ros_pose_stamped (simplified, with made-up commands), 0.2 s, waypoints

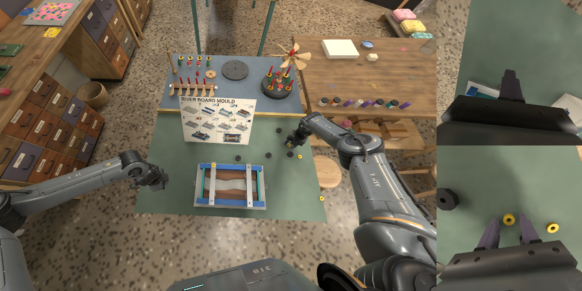R 492 -539 842, -1 0 -100, -70 -72 0, 42. L 384 233 952, 0 0 -100, 100 1 0, 0. Base. Head -12 67. Camera 217 -12 1705, 38 -8 -92, -20 -98 0
right_pose: {position: {x: 0.4918, y: -0.5389, z: 0.8416}, orientation: {x: 0.926, y: -0.377, z: -0.003, w: 0.000}}
right_gripper: {position: 0.0417}
left_pose: {position: {x: 0.3845, y: 0.2326, z: 0.9525}, orientation: {x: 0.705, y: 0.709, z: 0.000, w: 0.002}}
left_gripper: {position: 0.0000}
base: {forward: 0.0000, left: 0.0000, turn_left: 0.000}
head: {pan: -0.202, tilt: 1.170}

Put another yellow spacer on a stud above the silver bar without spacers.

right_pose: {position: {x: 0.4927, y: -0.5391, z: 0.8345}, orientation: {x: 0.926, y: -0.377, z: -0.001, w: 0.001}}
left_pose: {position: {x: 0.3845, y: 0.2323, z: 0.9525}, orientation: {x: 0.705, y: 0.709, z: 0.000, w: 0.002}}
left_gripper: {position: 0.0001}
base: {forward: 0.0000, left: 0.0001, turn_left: 0.000}
